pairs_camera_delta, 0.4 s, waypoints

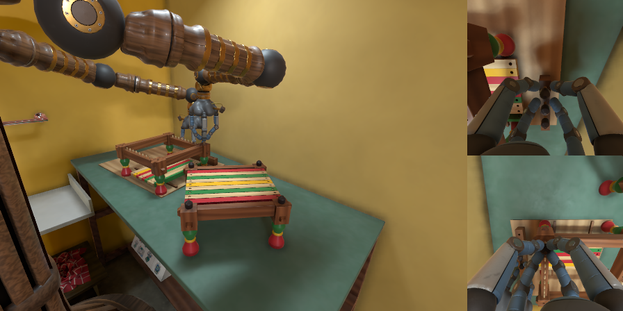R -143 -91 1095, -4 93 36, -99 2 -17, 15, tips 0 -17 178, 17 0 178, 0 18 178, -17 0 178. L -227 -55 1304, -3 93 36, -16 -36 92, 36, tips 0 28 179, 27 0 179, 0 -28 179, -28 0 179. Base. Camera 517, 3 -93 -37

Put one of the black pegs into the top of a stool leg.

R: position x=-2 y=+24 z=+8 rotation rx=-0.1 ry=+0.0 rz=+0.0 grip=-15 thumb thumb_x=+0 thumb_y=+23 thumb_z=-15 index index_x=-33 index_y=-2 index_z=-23 middle middle_x=+1 middle_y=-33 middle_z=-23 ring ring_x=+34 ring_y=+1 ring_z=-24 | L: position x=+0 y=+1 z=+0 grip=+1 thumb thumb_x=+0 thumb_y=+0 thumb_z=+0 index index_x=+0 index_y=+0 index_z=+0 middle middle_x=+0 middle_y=+0 middle_z=+0 ring ring_x=+0 ring_y=+0 ring_z=+0 | base forward=+0 left=+0 turn_left=+0.0
